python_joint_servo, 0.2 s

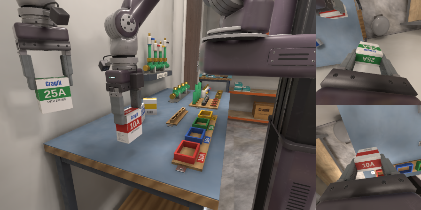R joints -61 59 12 66 1 44 -116, 301 257 971, -2 -1 -100, -6 -100 1, 65. L joints 23 44 -7 107 0 36 -44, 448 356 1066, 0 0 -100, 37 93 0, 65. Torso joints 846. Base. Camera 56 609 1121, 39 -88 -28, -91 -41 0
right.servo_j([-1.071, 1.029, 0.203, 1.160, 0.012, 0.762, -2.021])
right.gripper.move(0.065)
left.servo_j([0.402, 0.768, -0.126, 1.872, -0.004, 0.630, -0.773])
left.gripper.move(0.065)
torso.move(0.846)
base.move(0.000, 0.000, 0.000)

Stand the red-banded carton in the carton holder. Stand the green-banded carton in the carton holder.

right.servo_j([-1.078, 1.046, 0.199, 1.140, 0.019, 0.759, -2.078])
right.gripper.move(0.063)
left.servo_j([0.401, 0.767, -0.127, 1.872, -0.003, 0.631, -0.773])
left.gripper.move(0.064)
